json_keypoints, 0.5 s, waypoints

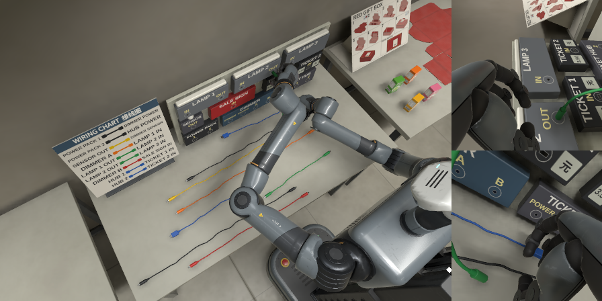R 612 -230 66, 2 3 -100, 95 -31 1, 12, tips 17 26 107, 26 66 109, 6 44 75, -13 40 67. L 691 -121 326, 76 -8 -64, -7 98 -20, 9, tips 17 -29 107, 25 -64 109, 6 -44 75, -13 -40 67. Base. Camera 185 489 1279, 35 -25 -90, -58 -81 0
{"right": {"points": [609.0, -233.2, 186.0, 596.6, -225.1, 65.9, 627.1, -235.0, 66.3], "thumb": [16.8, 26.3, 107.4], "index": [25.7, 65.9, 109.0], "middle": [5.6, 43.9, 74.7], "ring": [-13.1, 40.0, 66.6]}, "left": {"points": [599.8, -110.9, 403.1, 690.3, -106.8, 323.0, 692.2, -134.7, 328.8], "thumb": [17.1, -28.7, 107.4], "index": [25.5, -63.8, 109.1], "middle": [5.6, -43.7, 74.9], "ring": [-13.1, -40.3, 66.7]}, "base": [0.0, 0.0, 0.000]}

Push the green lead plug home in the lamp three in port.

{"right": {"points": [607.1, -216.6, 174.6, 595.7, -216.2, 54.1, 627.1, -223.3, 55.4], "thumb": [16.3, 27.4, 107.3], "index": [25.5, 66.0, 108.9], "middle": [5.6, 43.9, 74.8], "ring": [-13.2, 40.2, 66.1]}, "left": {"points": [599.8, -109.8, 402.2, 690.7, -106.5, 322.6, 692.3, -134.8, 328.5], "thumb": [16.9, -28.3, 107.1], "index": [25.9, -64.6, 109.6], "middle": [5.6, -43.6, 74.0], "ring": [-13.1, -40.1, 66.2]}, "base": [0.2, 0.0, 0.001]}
